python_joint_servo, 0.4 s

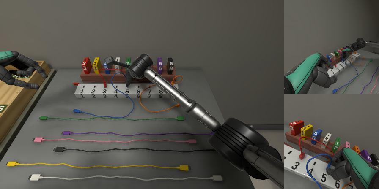R joints 49 6 -50 81 13 -70 59, 587 67 69, 5 27 -96, 100 -5 3, 4, tips 16 34 124, 17 61 126, 7 45 62, -11 43 56, -22 41 51. L joints 81 104 -82 117 142 -40 -27, 419 310 239, 3 -58 -81, -91 31 -26, 12, tips 15 -28 124, 15 -66 125, 6 -44 75, -10 -40 66, -21 -39 60. Torso joints 270. Base. Head 0 44. Camera 123 0 520, 65 0 -76, 0 -100 0
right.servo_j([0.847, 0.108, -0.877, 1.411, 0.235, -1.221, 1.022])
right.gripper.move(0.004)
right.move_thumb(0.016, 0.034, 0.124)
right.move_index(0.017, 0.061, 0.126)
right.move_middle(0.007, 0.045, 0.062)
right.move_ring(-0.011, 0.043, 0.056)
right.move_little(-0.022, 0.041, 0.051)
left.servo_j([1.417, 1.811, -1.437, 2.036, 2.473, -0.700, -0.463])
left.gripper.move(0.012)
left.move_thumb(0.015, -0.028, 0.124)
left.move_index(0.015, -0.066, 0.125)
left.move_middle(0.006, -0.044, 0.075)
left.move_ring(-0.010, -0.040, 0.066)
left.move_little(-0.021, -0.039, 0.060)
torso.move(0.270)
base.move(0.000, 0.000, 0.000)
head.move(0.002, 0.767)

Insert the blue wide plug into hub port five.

right.servo_j([0.837, 0.102, -0.884, 1.380, 0.224, -1.192, 1.022])
right.gripper.move(0.000)
right.move_thumb(0.019, 0.069, 0.107)
right.move_index(0.023, 0.024, 0.107)
right.move_middle(0.007, 0.045, 0.063)
left.servo_j([1.416, 1.805, -1.436, 2.030, 2.471, -0.701, -0.461])
left.move_middle(0.006, -0.043, 0.074)
